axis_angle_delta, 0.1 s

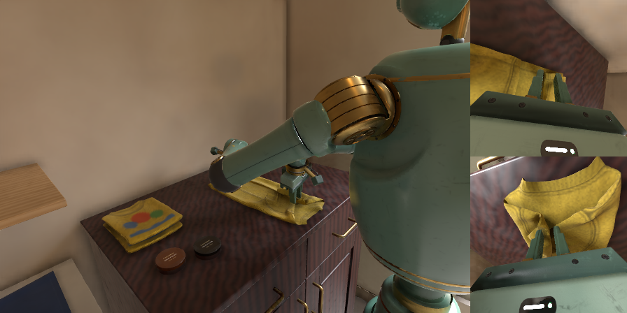R 350 152 33, 25 -14 -96, -39 89 -23, 22. L 653 270 30, 69 -12 -71, 35 -81 48, 22. Base. Camera -337 598 487, 89 -31 -35, -35 -93 -6

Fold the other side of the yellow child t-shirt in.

right position: -0.3 0.6 0.1; rotation: 0.87 0.44 -0.20 0.7
left position: -0.3 0.9 0.1; rotation: 0.89 0.45 0.02 1.2
base: 0.0 0.0 0.0
